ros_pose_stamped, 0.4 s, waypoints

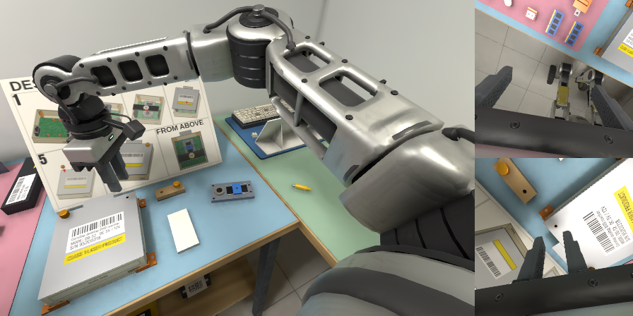R 508 -60 90, -1 0 -100, -79 61 1, 26. L 371 253 256, 0 0 -100, 0 -100 0, 110. Head -40 38. Camera 106 -55 394, 60 -51 -62, -64 -77 0
right_pose: {position: {x: 0.5077, y: -0.0602, z: 0.0902}, orientation: {x: 0.439, y: -0.899, z: -0.003, w: 0.003}}
right_gripper: {position: 0.0263}
left_pose: {position: {x: 0.3712, y: 0.2529, z: 0.2564}, orientation: {x: -1.000, y: -0.001, z: 0.000, w: 0.000}}
left_gripper: {position: 0.1100}
head: {pan: -0.696, tilt: 0.664}

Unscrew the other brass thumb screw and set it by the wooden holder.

right_pose: {position: {x: 0.5140, y: -0.0222, z: 0.0906}, orientation: {x: -0.012, y: -1.000, z: -0.002, w: 0.002}}
right_gripper: {position: 0.0286}
left_pose: {position: {x: 0.3712, y: 0.2530, z: 0.2564}, orientation: {x: -1.000, y: -0.002, z: 0.000, w: 0.000}}
head: {pan: -0.694, tilt: 0.664}
